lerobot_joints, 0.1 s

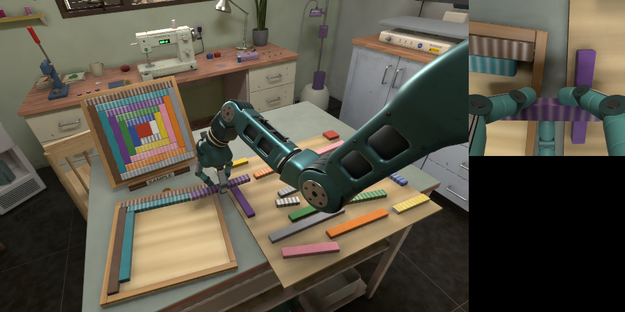R joints 1 21 86 27 -77 138, 545 39 67, -1 0 -100, -74 -67 0, 30, tips 0 -22 152, 19 11 151, -21 12 152. Torso joints 731. Base. Camera 73 330 583, 64 -48 -60, -64 -76 -7
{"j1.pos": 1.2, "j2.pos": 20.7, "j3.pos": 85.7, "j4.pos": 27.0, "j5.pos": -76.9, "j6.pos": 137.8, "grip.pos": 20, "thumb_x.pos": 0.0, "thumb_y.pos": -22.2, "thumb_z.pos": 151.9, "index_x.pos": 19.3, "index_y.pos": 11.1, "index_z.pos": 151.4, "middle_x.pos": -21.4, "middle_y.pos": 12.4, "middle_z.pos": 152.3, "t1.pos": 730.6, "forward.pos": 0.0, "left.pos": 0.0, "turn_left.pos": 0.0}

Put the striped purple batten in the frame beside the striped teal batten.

{"j1.pos": -5.9, "j2.pos": 24.0, "j3.pos": 80.4, "j4.pos": 22.4, "j5.pos": -71.2, "j6.pos": 145.0, "grip.pos": 10, "thumb_x.pos": 0.0, "thumb_y.pos": -18.8, "thumb_z.pos": 150.3, "index_x.pos": 15.4, "index_y.pos": 9.1, "index_z.pos": 149.7, "middle_x.pos": -14.7, "middle_y.pos": 8.5, "middle_z.pos": 149.8, "t1.pos": 730.6, "forward.pos": 0.0, "left.pos": 0.0, "turn_left.pos": 0.0}
